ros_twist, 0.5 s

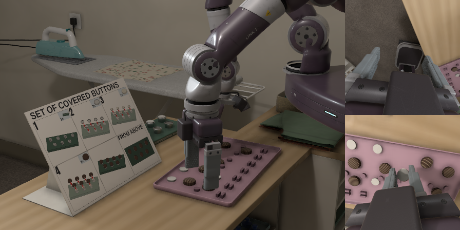R 288 -370 887, 22 -16 -96, -47 -88 4, 27. L 535 191 1040, 0 0 -100, 0 -100 0, 94. Base. Camera 910 1104 1503, -31 -89 -33, -95 33 0

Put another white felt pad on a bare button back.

right_twist: {linear: {x: 0.103, y: -0.207, z: 0.032}, angular: {x: -0.03, y: 0.04, z: -0.11}}
right_gripper: {position: 0.025}
left_twist: {linear: {x: 0.000, y: -0.001, z: 0.000}, angular: {x: 0.00, y: 0.00, z: 0.00}}
left_gripper: {position: 0.094}
cmd_vel: {linear: {x: 0.000, y: 0.000}, angular: {z: 0.000}}
